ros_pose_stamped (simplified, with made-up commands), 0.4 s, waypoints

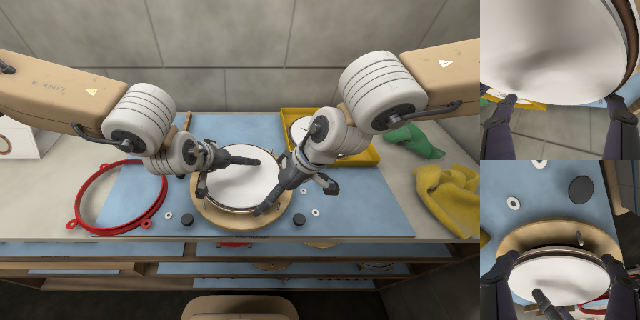R 381 -79 62, 19 28 -94, -83 55 0, 126, tips 0 -71 146, 0 72 146. L 467 27 75, 59 -34 -73, 31 93 -18, 126, tips 0 74 146, 0 -74 146. Base. Head 0 49. Camera 108 0 484, 66 0 -75, 0 -100 0
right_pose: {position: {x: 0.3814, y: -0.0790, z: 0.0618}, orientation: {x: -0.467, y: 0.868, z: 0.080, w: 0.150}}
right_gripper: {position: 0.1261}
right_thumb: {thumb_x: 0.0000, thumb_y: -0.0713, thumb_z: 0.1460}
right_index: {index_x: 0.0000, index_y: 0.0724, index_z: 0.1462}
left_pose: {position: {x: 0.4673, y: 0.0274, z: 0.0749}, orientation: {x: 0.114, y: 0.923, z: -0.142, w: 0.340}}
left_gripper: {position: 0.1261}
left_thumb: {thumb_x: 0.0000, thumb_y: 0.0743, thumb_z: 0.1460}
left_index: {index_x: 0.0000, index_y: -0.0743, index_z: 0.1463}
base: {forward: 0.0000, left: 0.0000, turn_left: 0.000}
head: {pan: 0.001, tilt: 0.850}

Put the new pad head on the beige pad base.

right_pose: {position: {x: 0.3833, y: -0.0751, z: 0.0604}, orientation: {x: -0.466, y: 0.867, z: 0.084, w: 0.152}}
right_gripper: {position: 0.1121}
right_thumb: {thumb_x: 0.0000, thumb_y: -0.0660, thumb_z: 0.1476}
right_index: {index_x: 0.0000, index_y: 0.0664, index_z: 0.1482}
left_pose: {position: {x: 0.4651, y: 0.0222, z: 0.0716}, orientation: {x: 0.112, y: 0.924, z: -0.146, w: 0.336}}
left_gripper: {position: 0.1172}
left_thumb: {thumb_x: 0.0000, thumb_y: 0.0612, thumb_z: 0.1501}
left_index: {index_x: 0.0000, index_y: -0.0745, index_z: 0.1462}
head: {pan: 0.003, tilt: 0.851}
